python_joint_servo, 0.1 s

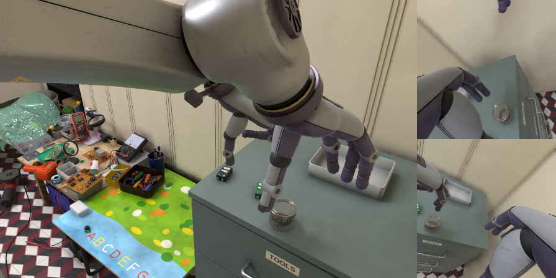R joints -22 19 103 -47 37 44, 559 -160 271, 0 0 -100, 100 8 0, 106, tips 16 -12 136, 28 115 137, 6 116 138, -18 116 134. L joints -24 39 88 -22 25 1, 611 31 172, 1 0 -100, -82 57 -1, 80, tips 17 -3 137, 27 -100 138, 6 -100 138, -11 -30 88. Camera 295 -425 559, 37 77 -52, 90 -44 -2
right.servo_j([-0.381, 0.332, 1.791, -0.822, 0.639, 0.772])
right.gripper.move(0.106)
right.move_thumb(0.016, -0.012, 0.136)
right.move_index(0.028, 0.115, 0.137)
right.move_middle(0.006, 0.116, 0.138)
right.move_ring(-0.018, 0.116, 0.134)
left.servo_j([-0.417, 0.683, 1.542, -0.383, 0.434, 0.024])
left.gripper.move(0.080)
left.move_thumb(0.017, -0.003, 0.137)
left.move_index(0.027, -0.100, 0.138)
left.move_middle(0.006, -0.100, 0.138)
left.move_ring(-0.011, -0.030, 0.088)

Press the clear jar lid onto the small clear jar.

right.servo_j([-0.382, 0.332, 1.792, -0.825, 0.639, 0.774])
left.servo_j([-0.431, 0.600, 1.654, -0.415, 0.417, 0.071])
